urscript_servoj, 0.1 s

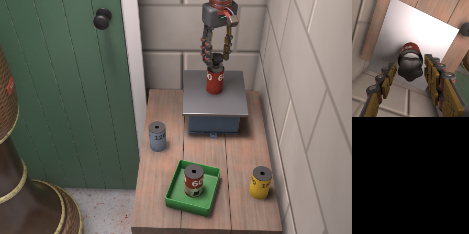R joints -2 62 14 44 0 60 -107, 843 33 263, 0 0 -100, -95 -33 0, 52. Torso joints 388. Camera 641 -971 976, 5 72 -69, 100 -8 -1
servoj([-0.0408, 1.0885, 0.2379, 0.7655, -0.0032, 1.0390, -1.8614])
rq_move(154)
set_torso([0.388])

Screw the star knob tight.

servoj([-0.0394, 1.0775, 0.2449, 0.7764, 0.0039, 1.0257, -2.0807])
